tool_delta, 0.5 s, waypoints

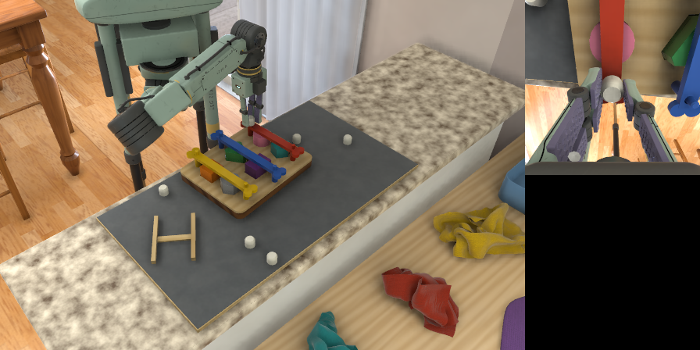R -35 852 1161, 0 100 0, -68 0 -73, 22. Base. Camera 954, 0 68 74, 100 0 0

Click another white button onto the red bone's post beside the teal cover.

R501500498500500500516 B500500500
